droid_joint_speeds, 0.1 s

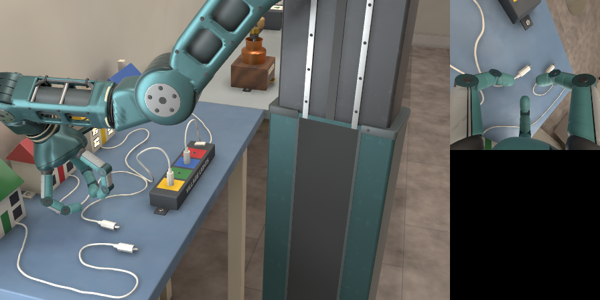R joints 70 29 62 -32 -105 -120, 170 -353 53, -6 50 -86, 81 53 25, 42, tips 0 -29 137, 25 14 137, -25 15 136. Torso joints 796. Base. Camera 766 247 606, -77 -42 -48, -48 88 0

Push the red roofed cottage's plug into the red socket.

[0.02, 0.02, -0.37, 0.09, 0.20, 0.10, 0.79, 0.000, 0.000, 0.000, 0.000, 0.000, 0.000, 0.000, 0.000, 0.000, 0.000, 0.000, 0.000, 0.00]
